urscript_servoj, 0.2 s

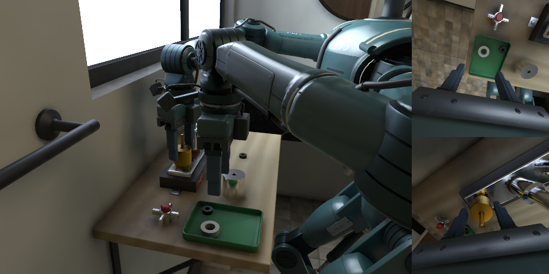R joints 99 -14 -100 61 -76 84 -91, 446 146 87, -1 0 -100, -27 -96 0, 54. L joints 100 80 -88 131 -81 98 -129, 320 314 129, -1 0 -100, 1 -100 0, 64. Torso joints 344. Base. Camera 229 762 392, 23 -89 -38, -97 -26 1
servoj([1.7222, -0.2414, -1.7367, 1.0621, -1.3338, 1.4677, -1.5880]) # right
rq_move(131) # right
servoj([1.7445, 1.4024, -1.5349, 2.2811, -1.4060, 1.7187, -2.2436]) # left
rq_move(107) # left
set_torso([0.344])
set_base([0.000, 0.000, 0.0000])

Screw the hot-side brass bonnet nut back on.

servoj([1.7025, -0.2328, -1.7076, 1.0675, -1.3645, 1.4840, -2.0641]) # right
set_base([0.000, 0.000, -0.0001])
